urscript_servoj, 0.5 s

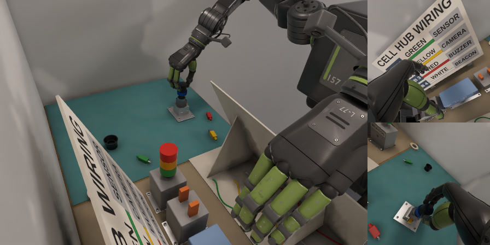R joints 65 110 -80 134 -114 41 -147, 329 -398 120, 0 0 -100, 100 7 0, 21, tips 15 28 124, 24 64 125, 6 64 126, -10 43 56, -22 41 51. L joints 88 35 -55 103 61 -105 55, 518 149 323, 0 0 -100, -100 0 0, 96, tips 15 12 123, 21 -106 124, 4 -106 125, -13 -107 122, -28 -104 102. Torso joints 446. Base. Camera 729 247 588, -42 -65 -64, -86 50 6
servoj([1.1404, 1.9159, -1.4004, 2.3461, -1.9855, 0.7173, -2.5608]) # right
rq_move(200) # right
set_thumb([0.015, 0.028, 0.124]) # right
set_index([0.024, 0.064, 0.125]) # right
set_middle([0.006, 0.064, 0.126]) # right
set_ring([-0.010, 0.043, 0.056]) # right
set_little([-0.022, 0.041, 0.051]) # right
servoj([1.5361, 0.6099, -0.9615, 1.8018, 1.0652, -1.8367, 0.9514]) # left
rq_move(0) # left
set_thumb([0.015, 0.012, 0.123]) # left
set_index([0.021, -0.106, 0.124]) # left
set_middle([0.004, -0.106, 0.125]) # left
set_ring([-0.013, -0.107, 0.122]) # left
set_little([-0.028, -0.104, 0.102]) # left
set_torso([0.446])
set_base([0.000, 0.000, 0.0000])

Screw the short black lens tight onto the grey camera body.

servoj([1.1323, 1.9101, -1.4198, 2.3439, -2.0178, 0.7006, -2.5417]) # right
rq_move(239) # right
set_thumb([0.017, 0.049, 0.117]) # right
set_index([0.022, 0.054, 0.122]) # right
set_middle([0.005, 0.053, 0.121]) # right
set_ring([-0.010, 0.043, 0.055]) # right
set_base([0.000, 0.000, 0.0001])
